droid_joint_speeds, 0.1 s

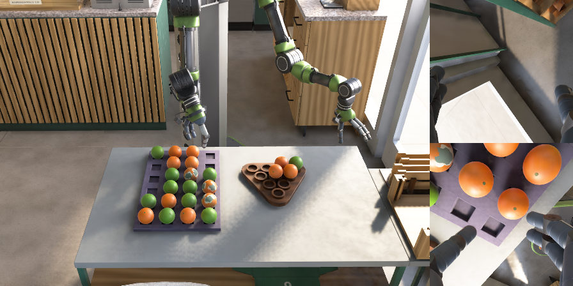R joints 39 6 125 26 -97 153, 437 -439 858, 2 3 -100, -100 0 -2, 60, tips 0 -39 145, 12 38 147, -12 38 147. L joints 0 25 72 0 -102 0, 687 221 704, 57 0 -82, -82 0 -57, 126, tips 0 75 145, 12 -74 147, -12 -74 147. Torso joints 510. Camera 1500 -1181 1781, -64 50 -59, 62 79 -1

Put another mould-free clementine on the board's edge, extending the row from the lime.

[0.00, -0.02, 0.01, -0.03, -0.01, -0.03, 0.53, 0.000, 0.000, 0.000, 0.000, 0.000, 0.000, 0.000, 0.000, 0.000, 0.00, 0.00, 0.00, 0.00, 0.00, 0.00, 0.00, 0.000, 0.000, 0.000, 0.000, 0.000, 0.000, 0.000, 0.000, 0.000, 0.000]
